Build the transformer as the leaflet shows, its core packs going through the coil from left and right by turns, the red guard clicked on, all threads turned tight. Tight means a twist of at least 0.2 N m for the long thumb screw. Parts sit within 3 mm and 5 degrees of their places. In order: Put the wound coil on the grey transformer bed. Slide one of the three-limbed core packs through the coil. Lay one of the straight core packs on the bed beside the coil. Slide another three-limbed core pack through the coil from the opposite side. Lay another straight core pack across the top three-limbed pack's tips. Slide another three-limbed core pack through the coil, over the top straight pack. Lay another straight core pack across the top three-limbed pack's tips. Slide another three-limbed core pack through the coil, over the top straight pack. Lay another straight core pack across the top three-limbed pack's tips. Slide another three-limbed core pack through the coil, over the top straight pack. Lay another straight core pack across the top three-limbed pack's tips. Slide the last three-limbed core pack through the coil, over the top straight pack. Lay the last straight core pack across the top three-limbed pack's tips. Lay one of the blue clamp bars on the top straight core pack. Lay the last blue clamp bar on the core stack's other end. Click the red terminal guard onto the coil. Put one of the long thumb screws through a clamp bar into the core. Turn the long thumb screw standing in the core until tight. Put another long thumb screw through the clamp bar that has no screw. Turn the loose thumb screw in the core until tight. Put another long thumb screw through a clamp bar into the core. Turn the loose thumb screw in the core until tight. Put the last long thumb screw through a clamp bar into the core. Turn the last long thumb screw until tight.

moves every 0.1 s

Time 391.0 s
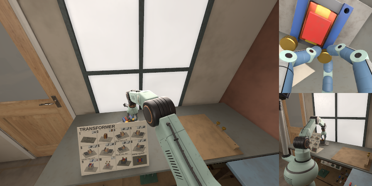C532 R485655393500600500590500543017t500483646i514504645m488513646e520562319

Rt501528482i463497474m525462469
Rt501519490i473498485m524473479
Rt500505498i493499497m505493497
Rt500498500i501500500m500501500
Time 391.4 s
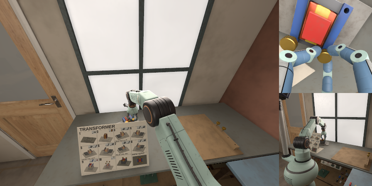C532 R485655393500600499590500543018t500483646i514504645m487513646e520562319

Rt500496500i503502500m497501500
Rt500496500i502502500m497501500
hold
Rt500500499
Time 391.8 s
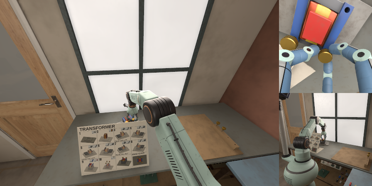C532 R485655392500600500591500542025t500479646i518506646m484515647e520562319

Rt500501500m499500500
R500499500
R500497500
R500495500
R500492500
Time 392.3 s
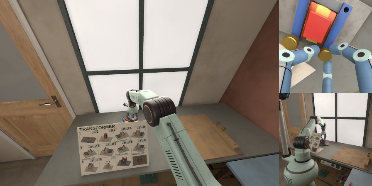C532 R485653392500600500591500542025t500479646i518506646m483515647e520561319

R500488500
R500485500t500499500i502502500m499499500
R500486500i502504500m498498500
R500492500t500498501i502504501m497498500
